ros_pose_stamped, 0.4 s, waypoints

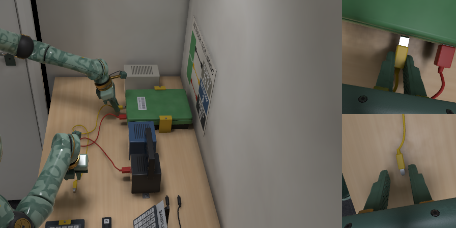R 357 -54 77, 3 30 -95, 99 -13 -1, 29. L 553 325 46, 37 -4 -93, -9 -100 0, 14. Base. Camera 398 -927 1064, 23 74 -64, 97 -23 8
right_pose: {position: {x: 0.3571, y: -0.0540, z: 0.0766}, orientation: {x: -0.742, y: -0.653, z: -0.112, w: 0.104}}
right_gripper: {position: 0.0288}
left_pose: {position: {x: 0.5528, y: 0.3249, z: 0.0461}, orientation: {x: 0.981, y: -0.045, z: 0.188, w: 0.010}}
left_gripper: {position: 0.0138}
base: {forward: 0.0000, left: 0.0000, turn_left: 0.000}

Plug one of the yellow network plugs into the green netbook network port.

right_pose: {position: {x: 0.3570, y: -0.0539, z: 0.0767}, orientation: {x: -0.742, y: -0.653, z: -0.112, w: 0.104}}
left_pose: {position: {x: 0.5621, y: 0.3236, z: 0.0456}, orientation: {x: 0.981, y: -0.045, z: 0.189, w: 0.010}}
left_gripper: {position: 0.0000}
